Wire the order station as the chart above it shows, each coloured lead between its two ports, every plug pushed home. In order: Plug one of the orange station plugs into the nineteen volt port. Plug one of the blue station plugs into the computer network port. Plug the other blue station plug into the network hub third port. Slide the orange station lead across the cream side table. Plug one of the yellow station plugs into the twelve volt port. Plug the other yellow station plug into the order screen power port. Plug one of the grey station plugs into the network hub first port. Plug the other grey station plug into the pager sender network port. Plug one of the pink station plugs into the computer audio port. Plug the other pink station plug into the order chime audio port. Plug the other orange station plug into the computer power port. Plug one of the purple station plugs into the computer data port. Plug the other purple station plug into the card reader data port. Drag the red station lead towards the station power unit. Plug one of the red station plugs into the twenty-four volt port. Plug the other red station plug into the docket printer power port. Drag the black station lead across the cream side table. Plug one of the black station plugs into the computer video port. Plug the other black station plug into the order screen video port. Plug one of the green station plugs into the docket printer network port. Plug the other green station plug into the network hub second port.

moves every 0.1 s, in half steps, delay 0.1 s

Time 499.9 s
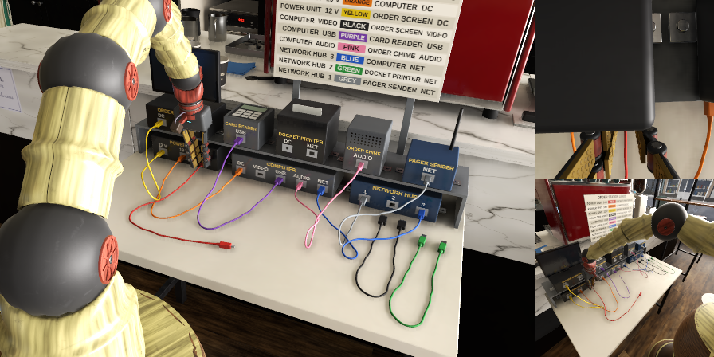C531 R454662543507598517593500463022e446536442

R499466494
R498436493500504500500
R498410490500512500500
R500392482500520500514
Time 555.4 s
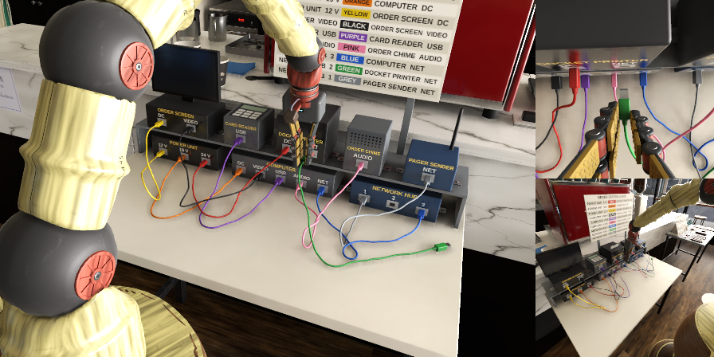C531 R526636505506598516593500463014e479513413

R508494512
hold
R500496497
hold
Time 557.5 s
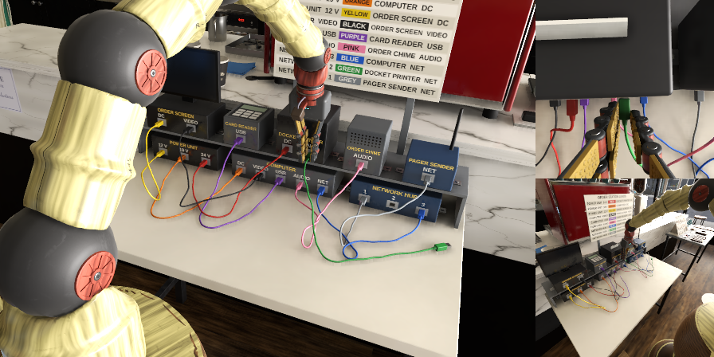C531 R529637512506598517593500463014e482518418

R509496515
R509496515504500498500
hold
hold
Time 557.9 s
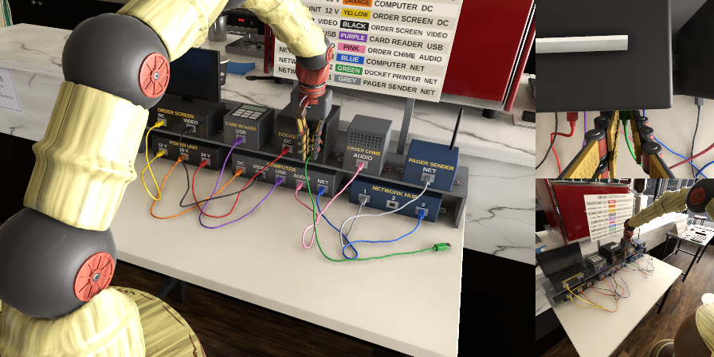C531 R530637513506599516593501463014e482520420

R503496503
R501496496
hold
hold
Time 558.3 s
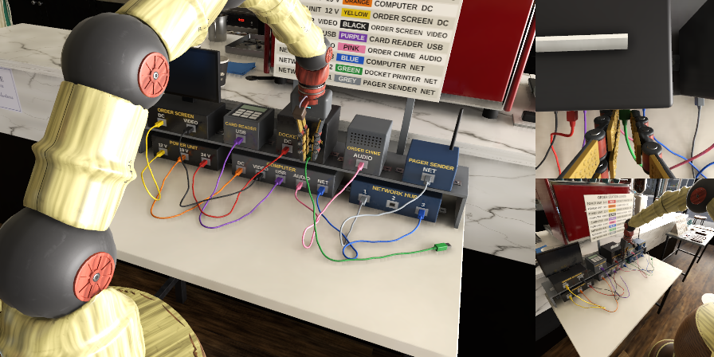C531 R530637513506598517593501463014e482519419

R501494496500500500511
hold
hold
hold
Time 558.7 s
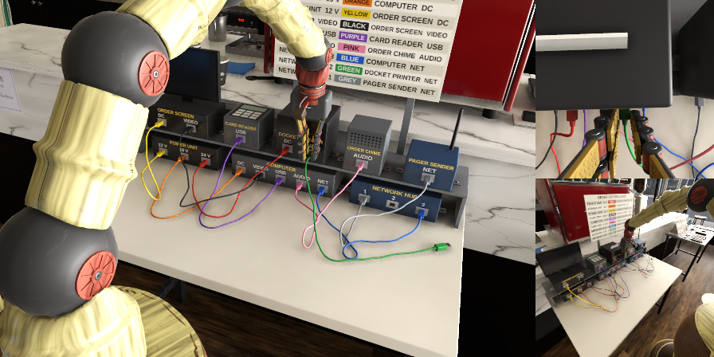C531 R530638513506598517593501464014e482519419

hold
hold
hold
R498498499
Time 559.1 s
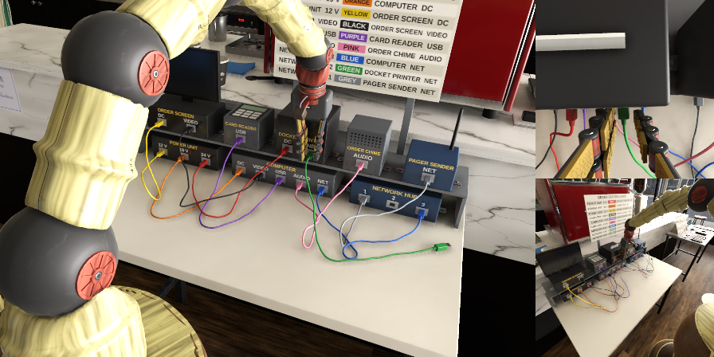C531 R530637513506598517593501463025e482518419

R500496497
R500480490
R507464479501502498500
R528456463501506498500
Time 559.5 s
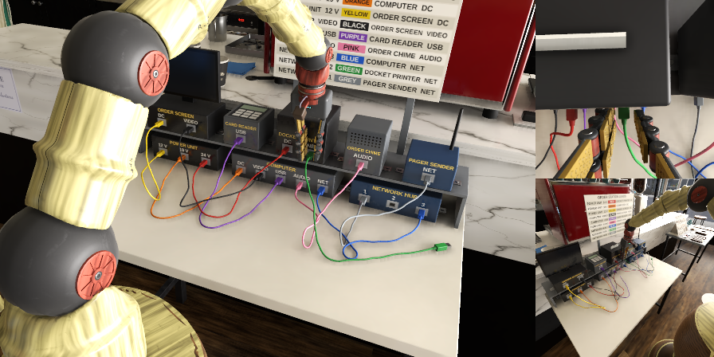C531 R530637513506598517593501463025e482518418

R552462447500510500511
R574474439499514502500
R586486436500520500500
R590496435500524500500
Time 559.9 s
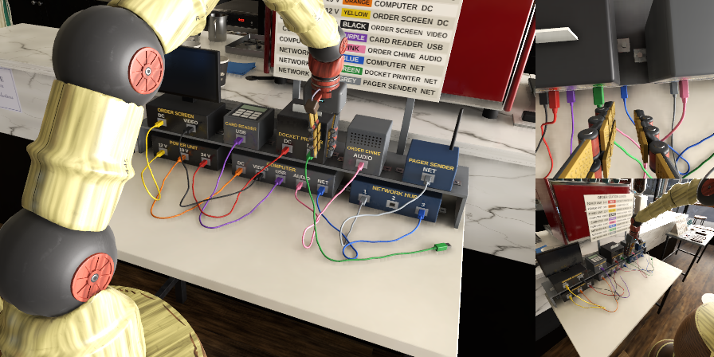C531 R539629504508598517591501458025e484513412

R590498435500526500500
R589496436500528500500
R589496436498530499500
R590496435498532499500
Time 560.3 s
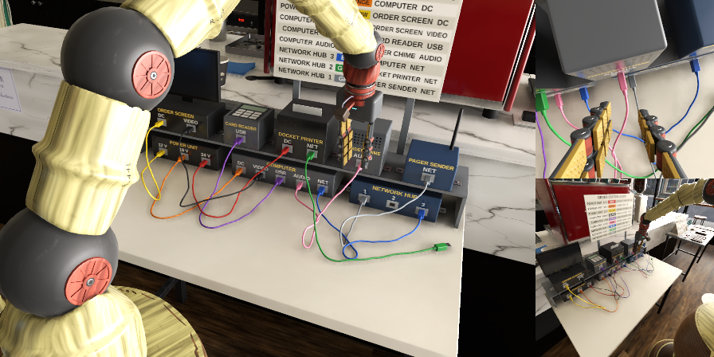C531 R558629491510598516581501442036e492513406

R590496435498532499500
R590496435498532499500
R590498435500534500500
R590498435501534498500
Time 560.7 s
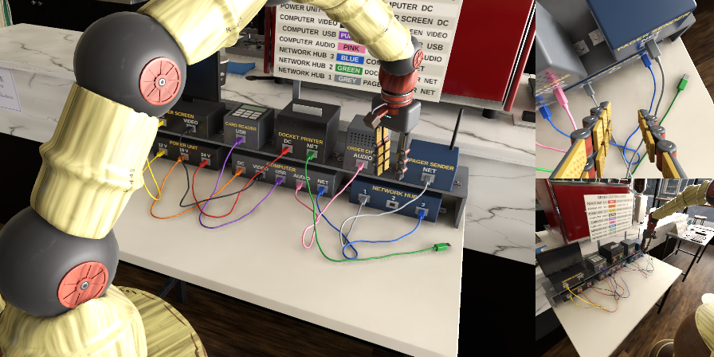C531 R576629478513598513567501425036e500515402

R589500436500532497500
R584512439500528497500
R575534447498528499500
R554564459498526499500
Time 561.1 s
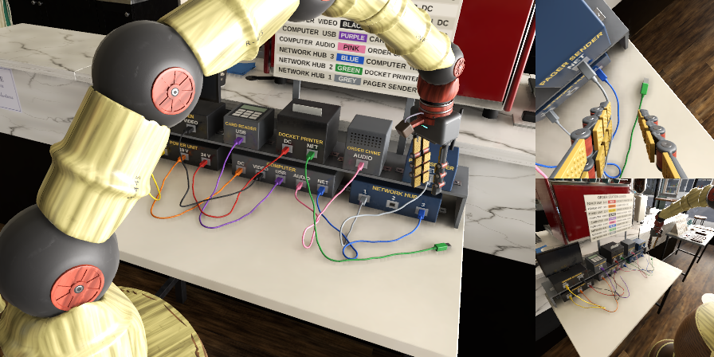C531 R595630466516598510548501412036e508519398

R533584476498524499500
R512592489501518498500
R501584496501516498500
R497564497500510497500
